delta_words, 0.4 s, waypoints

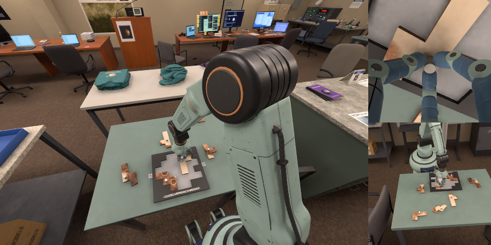R -12 626 341, 4 100 -2, -97 3 -24, 11, tips 0 -13 146, 12 6 146, -12 6 146. Base. Camera 663, 0 71 70, 100 0 0

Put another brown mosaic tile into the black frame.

R right 0 open 9t500496500i504503500m496502501 B500500500
